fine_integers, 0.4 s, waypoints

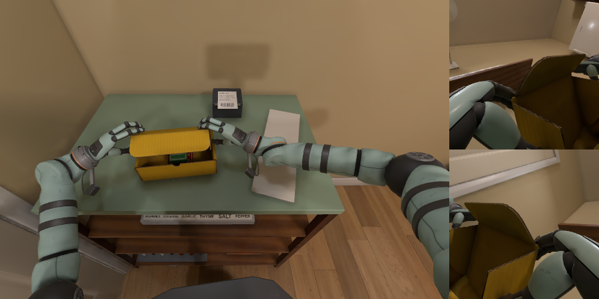R 539 -18 130, 50 76 -41, 6 44 89, 56, tips 13 5 105, 18 74 105, 3 74 105. L 535 184 133, 51 -75 -41, -8 44 -90, 68, tips 13 1 104, 18 -80 106, 3 -79 105. Base. Camera 121 -10 542, 65 -9 -76, -12 -99 1
53853,-1777,12973,4506,23010,14019,5604,1275,502,10458,1792,7369,10458,338,7363,10526,53520,18363,13300,-4804,22891,-13971,6755,1317,69,10441,1768,-7960,10582,306,-7933,10544,0,0,0

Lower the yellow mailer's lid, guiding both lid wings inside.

53838,-1691,12981,4547,23043,14050,5594,1415,542,10436,1791,7273,10552,340,7380,10529,53787,20860,16545,-4811,22887,-13982,8060,1305,1134,10338,1770,-8904,10383,308,-8841,10533,7,-77,-1
